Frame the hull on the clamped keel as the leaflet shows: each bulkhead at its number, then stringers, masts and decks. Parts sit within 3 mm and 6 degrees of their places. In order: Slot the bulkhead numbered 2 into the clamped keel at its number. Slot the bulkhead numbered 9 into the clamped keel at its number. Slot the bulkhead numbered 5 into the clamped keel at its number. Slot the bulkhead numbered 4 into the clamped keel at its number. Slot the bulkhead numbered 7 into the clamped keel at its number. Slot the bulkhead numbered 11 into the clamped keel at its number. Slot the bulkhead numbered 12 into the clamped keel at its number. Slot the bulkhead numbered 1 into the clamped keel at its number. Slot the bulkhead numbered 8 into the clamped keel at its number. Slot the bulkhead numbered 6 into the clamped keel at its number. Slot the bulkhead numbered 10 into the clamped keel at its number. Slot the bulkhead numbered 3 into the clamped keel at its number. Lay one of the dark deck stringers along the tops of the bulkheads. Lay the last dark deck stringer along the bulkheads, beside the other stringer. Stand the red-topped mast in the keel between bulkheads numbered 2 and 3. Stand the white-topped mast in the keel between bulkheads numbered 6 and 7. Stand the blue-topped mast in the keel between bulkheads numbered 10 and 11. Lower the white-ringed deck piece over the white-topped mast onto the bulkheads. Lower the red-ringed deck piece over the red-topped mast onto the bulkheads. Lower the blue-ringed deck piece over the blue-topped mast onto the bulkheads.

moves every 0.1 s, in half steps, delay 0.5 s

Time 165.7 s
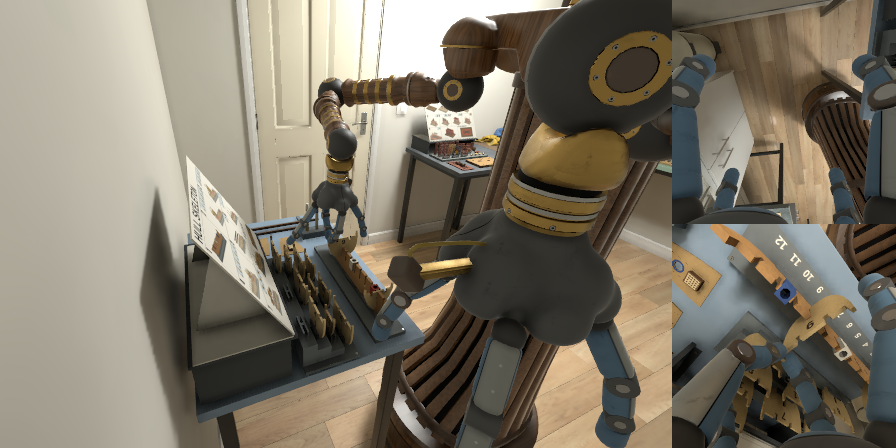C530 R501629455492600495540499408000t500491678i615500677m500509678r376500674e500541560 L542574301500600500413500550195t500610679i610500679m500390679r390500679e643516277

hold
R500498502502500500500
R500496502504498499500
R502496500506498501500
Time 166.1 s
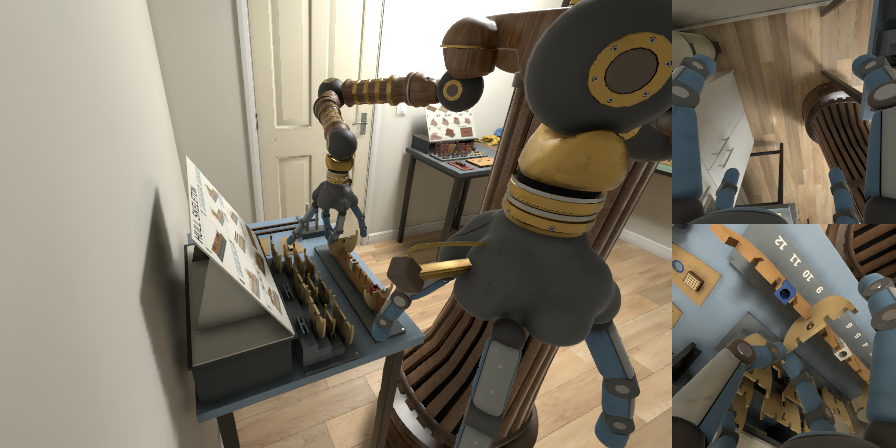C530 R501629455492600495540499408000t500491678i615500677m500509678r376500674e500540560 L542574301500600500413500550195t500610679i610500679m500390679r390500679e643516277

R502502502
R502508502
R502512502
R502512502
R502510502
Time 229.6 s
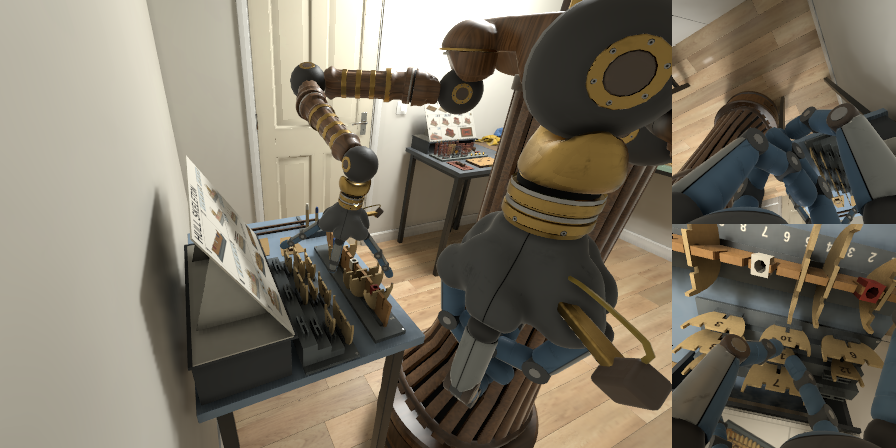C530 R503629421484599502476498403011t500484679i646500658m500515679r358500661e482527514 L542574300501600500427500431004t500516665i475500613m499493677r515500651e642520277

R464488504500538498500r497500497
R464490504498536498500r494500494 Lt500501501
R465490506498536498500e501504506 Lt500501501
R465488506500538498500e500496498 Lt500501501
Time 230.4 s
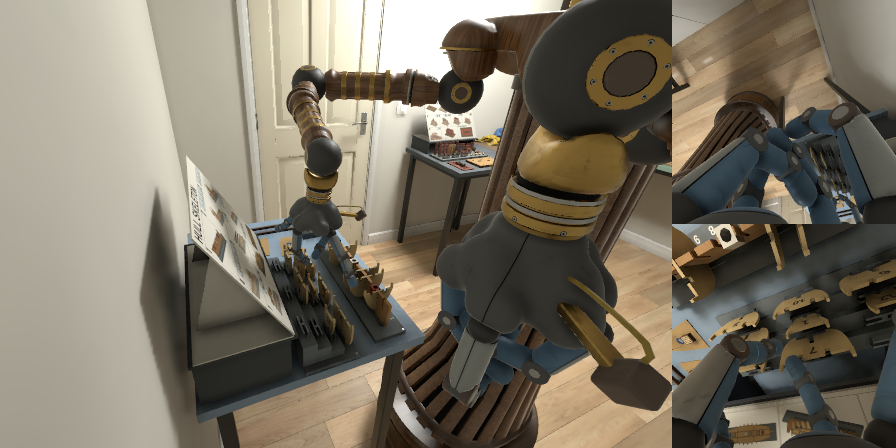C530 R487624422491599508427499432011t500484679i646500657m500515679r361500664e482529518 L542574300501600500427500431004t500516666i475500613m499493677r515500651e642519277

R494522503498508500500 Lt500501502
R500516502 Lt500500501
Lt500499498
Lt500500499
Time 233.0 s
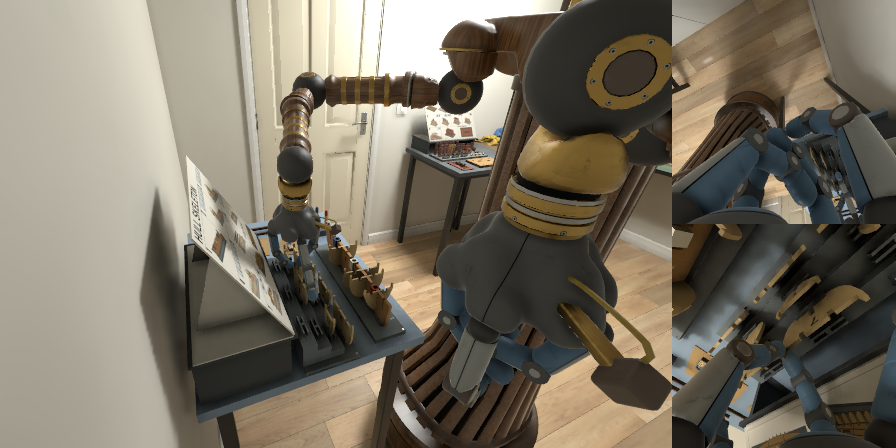C530 R478630423496599510408500460002t500489679i646500657m500511680r360500663e482534518 L542574300501600500427500431004t500517667i475500613m499493677r515500651e642520277

R505446505500488500500i492500505r503500502 Lt500499498
R509434507500476500500i492500505r501500500 Lt500500499
R516438509500468500500i492500505 Lt500500499
R521452515500466500500i493500504e502468514 Lt500500498
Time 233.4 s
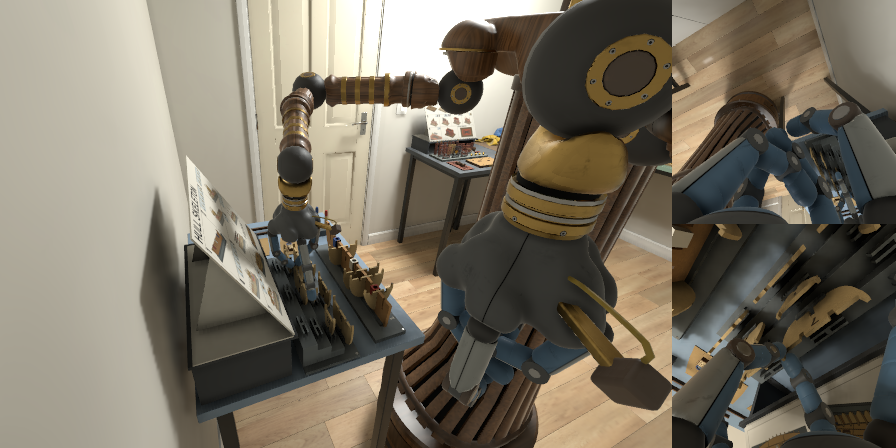C530 R478630423496599510408500460000t500490677i639500663m500509678r364500666e482533518 L542574300501600500427500431006t500518669i475500613m499493677r515500651e642520277

R525470518500464500500i493500504r496500497e504472513
R528482520500464500500i493500504r495500497 Lt500499498
R532490521502464500500 Lt500498498
R532490521502464500500i494500503
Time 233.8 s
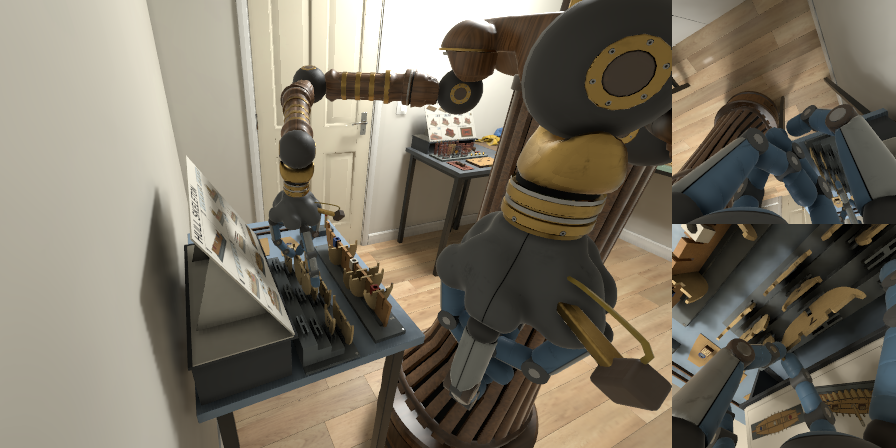C530 R479618424494599509414500448000t500490678i630500669m500509678r374500673e483526521 L542574300501600500427501431006t500518669i475500613m499493677r515500651e642520277

R534498523500464498500i494500503
R532500521500464498500
R530502519500464500500e504494511
R529502517500464500500e504492511
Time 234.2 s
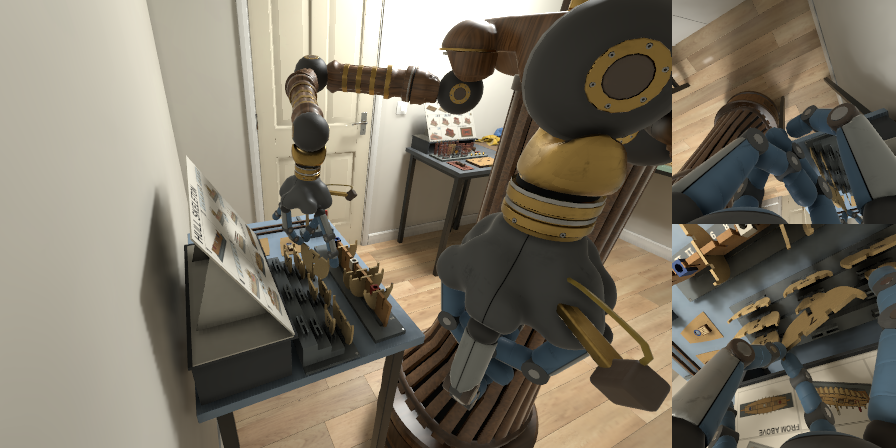C530 R485612427492599507432499427000t500490678i622500673m500509678r375500674e484521525 L542574300501600500427500431005t500517666i475500613m499493677r515500651e642520277

R527502518500464498500e505496515
R525504518500464498500 Lt500501501
R523504516500464500500
R521504517500464500500
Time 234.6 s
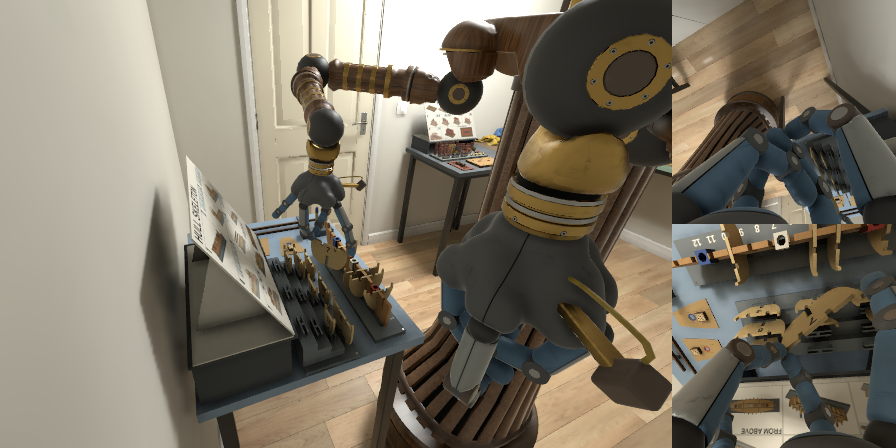C530 R492612431490599505455500411000t500490678i617500676m500509678r371500671e485520529 L542574300501600500427501431003t500516665i475500613m499493677r515500651e642520277

R521504515500464500500 Lt500500501
R520504513500466500500 Lt500501501
R520506513500464498500e504492513 Lt500501502
R518506513500464498500e506492509
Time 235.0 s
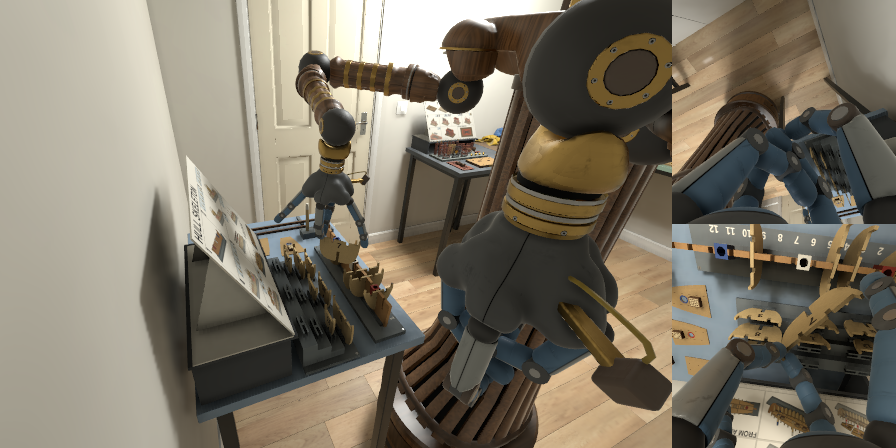C530 R497613434490599502481500402000t500490678i617500676m500509678r371500671e486519533 L542574300501600500427501431004t500516666i475500613m499493677r515500651e642519277

R518504513500466500500 Lt500501502
R516504513500466500500 Lt500501502
R514508512500472500500 Lt500501502
R510516509500484500500 Lt500500501
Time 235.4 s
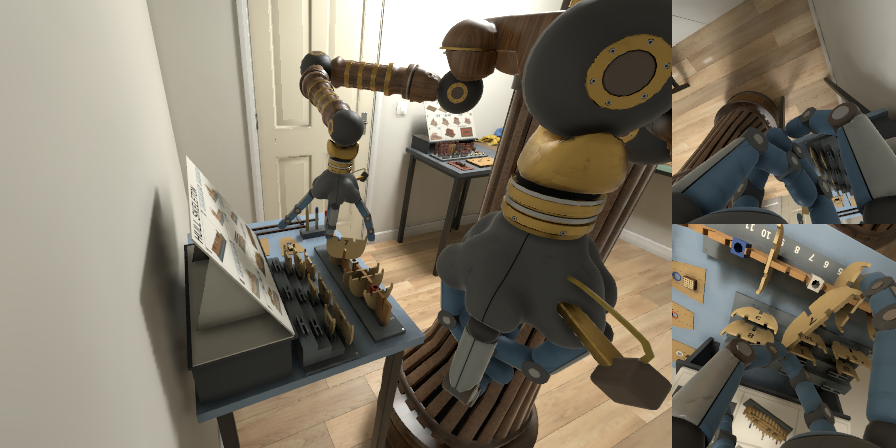C530 R502614437489599499509500400000t500490678i617500676m500509678r371500671e487518537 L542574300501600500427500431005t500517667i475500613m499493677r515500651e642519277

R507516505500492500500 Lt500499498
Lt500500499
Lt500501499
Lt500500498
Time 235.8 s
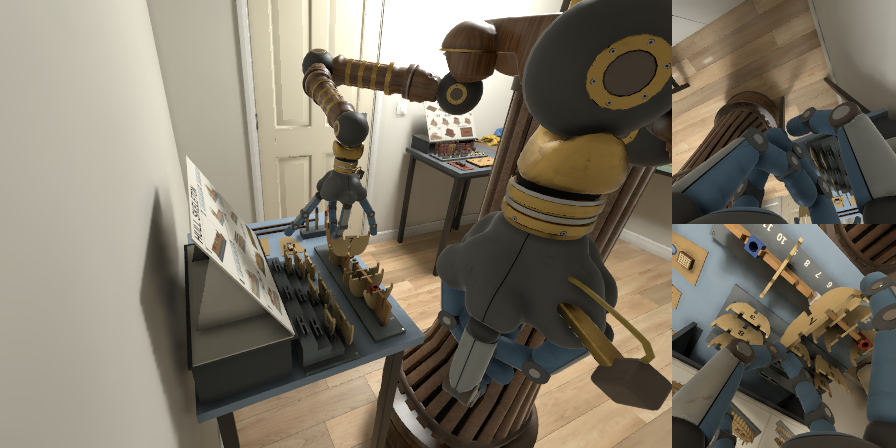C530 R505615439490599497535500406000t500490678i617500676m500509678r371500671e489518539 L542574300501600500427500431006t500518670i475500613m499493677r515500651e642520277

hold
R500500502501500496500t500514491m501481488 Lt500498498
R498502502505500491500 Lt500498498
R498506500504500489500
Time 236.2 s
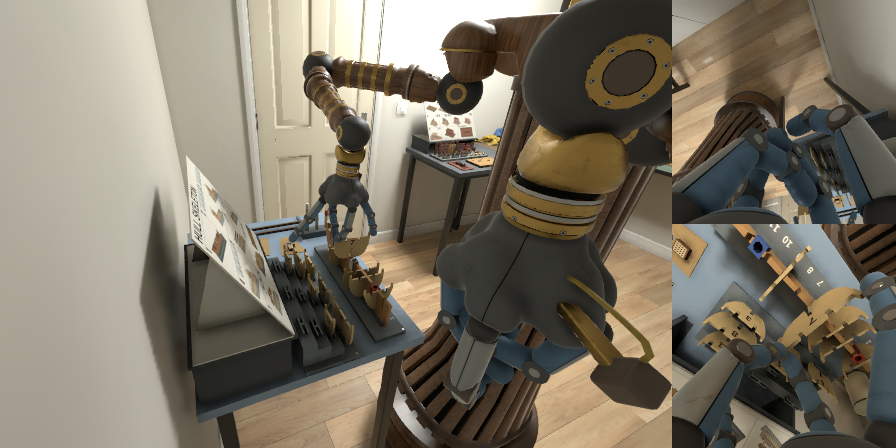C530 R506618439490599496540500408000t500490678i617500676m500509678r371500671e488519539 L542574300501600500427500431006t500518669i475500613m499493677r515500651e642520277

R500508500504500487500
R500514502503500491500
R500524502e496510489
R500530502e496514489
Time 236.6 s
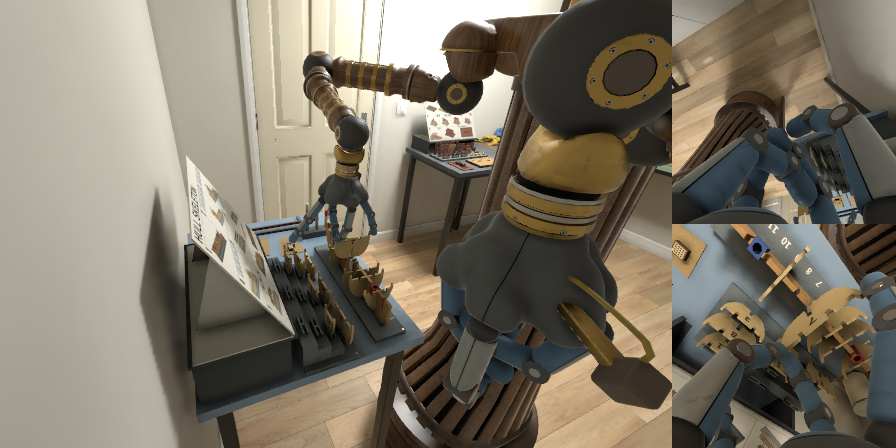C530 R506618439493600498540501408000t500490678i617500676m500509678r371500671e488520539 L542574300501600500427500431005t500517666i475500613m499493677r515500651e642520277

R501532504500500500500
R503524504
Lt500501501
R500500502
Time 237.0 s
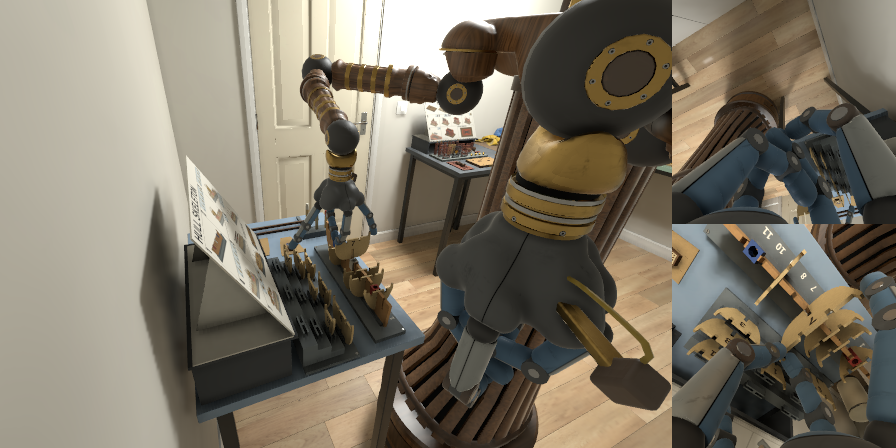C530 R506622439500600500540500409000t500490677i617500676m500509678r371500671e488522538 L542574300501600500427500431004t500516665i475500613m499493677r515500651e642520277

Lt500501501
Lt500500501
R500502502
R500506502 Lt500501502
